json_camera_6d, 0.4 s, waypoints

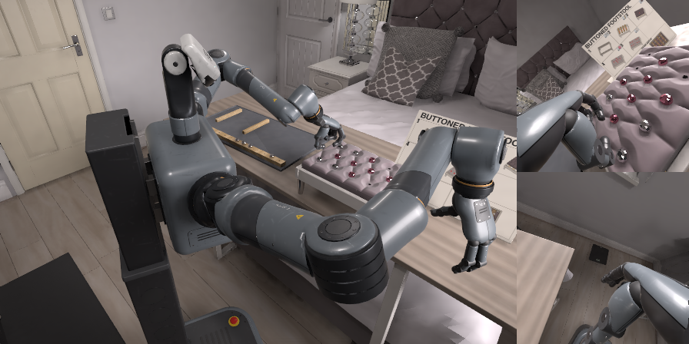R 413 139 714, -14 50 85, 34 83 -43, 96, tips 17 -13 122, 29 102 125, 6 107 124, -18 107 121. L 241 -87 1163, 3 82 57, -87 29 -39, 15, tips 18 -24 108, 26 -68 109, 6 -43 74, -13 -41 66. Base. Camera 767, -2 -83 -56
{"right": {"position": [0.413, 0.139, 0.714], "rotation": [0.928, -0.232, 0.291, 0.344, 0.832, -0.435], "gripper": 0.096, "thumb": [0.017, -0.013, 0.122], "index": [0.029, 0.102, 0.125], "middle": [0.006, 0.107, 0.124], "ring": [-0.018, 0.107, 0.121]}, "left": {"position": [0.241, -0.087, 1.163], "rotation": [0.484, 0.486, -0.728, -0.875, 0.293, -0.386], "gripper": 0.015, "thumb": [0.018, -0.024, 0.108], "index": [0.026, -0.068, 0.109], "middle": [0.006, -0.043, 0.074], "ring": [-0.013, -0.041, 0.066]}, "base": [0.000, 0.000, 0.000]}

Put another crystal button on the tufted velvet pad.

{"right": {"position": [0.414, 0.139, 0.714], "rotation": [0.928, -0.231, 0.291, 0.344, 0.832, -0.436], "gripper": 0.096, "thumb": [0.017, -0.013, 0.122], "index": [0.029, 0.105, 0.123], "middle": [0.006, 0.107, 0.124], "ring": [-0.018, 0.107, 0.121]}, "left": {"position": [0.158, -0.139, 1.276], "rotation": [0.748, 0.362, -0.556, -0.663, 0.436, -0.608], "gripper": 0.015, "thumb": [0.018, -0.024, 0.107], "index": [0.026, -0.068, 0.109], "middle": [0.006, -0.044, 0.074], "ring": [-0.013, -0.041, 0.066]}, "base": [0.000, 0.000, 0.000]}
